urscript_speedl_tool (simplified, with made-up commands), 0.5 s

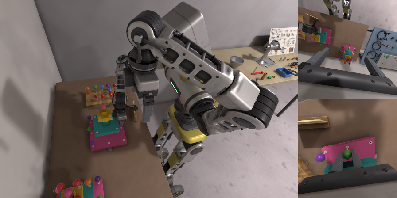R -99 872 643, -2 100 0, 30 0 -95, 26. L 6 356 337, 0 100 0, 30 0 -96, 110. Base. Camera 962, 6 71 70, 100 -9 0

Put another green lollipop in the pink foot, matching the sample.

right: speedl(in_tool([0.004, 0.002, 0.012, 0.02, -0.07, 0.00]), a=5)
right: rq_move(201)
left: speedl(in_tool([0.000, 0.000, 0.000, 0.00, 0.00, 0.00]), a=5)
left: rq_move(0)
set_base([0.000, 0.000, 0.000])
